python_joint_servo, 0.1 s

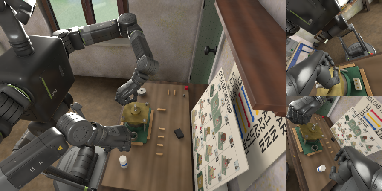R joints 119 71 -109 129 85 -56 26, 395 -215 164, 0 0 -100, 82 58 -1, 9, tips 17 30 106, 18 65 108, 6 43 74, -10 40 66, -21 39 59. L joints 100 27 -102 95 134 -79 -102, 362 44 103, 4 -11 -99, 94 35 0, 10, tips 18 -29 107, 18 -64 108, 6 -44 73, -10 -41 64, -21 -39 58. Torso joints 290. Base. Camera 546 -530 744, -13 70 -70, 99 15 -3
right.servo_j([2.081, 1.244, -1.907, 2.259, 1.483, -0.975, 0.460])
right.gripper.move(0.009)
right.move_thumb(0.017, 0.030, 0.106)
right.move_index(0.018, 0.065, 0.108)
right.move_middle(0.006, 0.043, 0.074)
right.move_ring(-0.010, 0.040, 0.066)
right.move_little(-0.021, 0.039, 0.059)
left.servo_j([1.743, 0.477, -1.780, 1.663, 2.342, -1.380, -1.779])
left.gripper.move(0.010)
left.move_thumb(0.018, -0.029, 0.107)
left.move_index(0.018, -0.064, 0.108)
left.move_middle(0.006, -0.044, 0.073)
left.move_ring(-0.010, -0.041, 0.064)
left.move_little(-0.021, -0.039, 0.058)
torso.move(0.290)
base.move(0.000, 0.000, 0.000)

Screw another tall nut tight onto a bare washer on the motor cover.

right.servo_j([2.081, 1.243, -1.907, 2.260, 1.483, -0.975, 0.462])
right.move_ring(-0.010, 0.040, 0.065)
left.servo_j([1.747, 0.537, -1.783, 1.724, 2.327, -1.267, -1.642])
left.move_thumb(0.018, -0.030, 0.107)
left.move_index(0.017, -0.064, 0.108)
left.move_middle(0.006, -0.044, 0.074)
left.move_ring(-0.010, -0.040, 0.065)
left.move_little(-0.021, -0.039, 0.060)
